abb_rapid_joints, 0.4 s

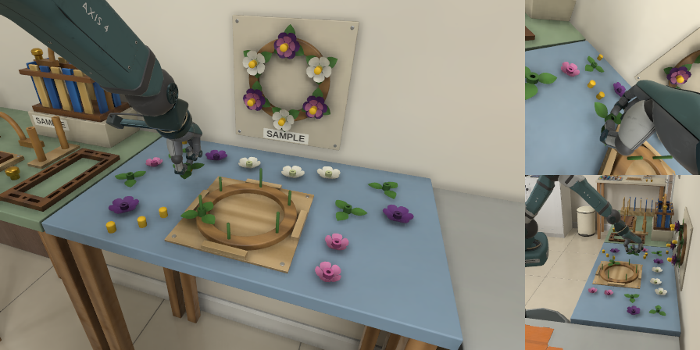R joints 17 24 109 10 0, 611 -148 44, 0 0 -100, 96 -29 0, 4, tips 18 33 106, 18 60 108, 6 43 67. Torso joints 487. Base. Camera -1 -280 407, 85 -4 -52, -4 -100 2
MoveAbsJ [16.6,23.8,109.0,10.2,0.3], vmax, fine, tool0;
g_MoveTo 3.5;
Set_thumb [17.9,33.0,106.1];
Set_index [18.1,59.6,107.7];
Set_middle [6.5,43.5,67.0];
Set_torso [486.8];
Set_base [0.0,0.0,0.0];

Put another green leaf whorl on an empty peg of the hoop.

MoveAbsJ [24.6,19.8,110.7,12.4,0.2], vmax, fine, tool0;
g_MoveTo 0.2;
Set_thumb [17.9,35.3,105.2];
Set_index [18.1,56.8,106.5];
Set_middle [6.4,43.5,67.5];
Set_base [-0.1,0.0,0.0];
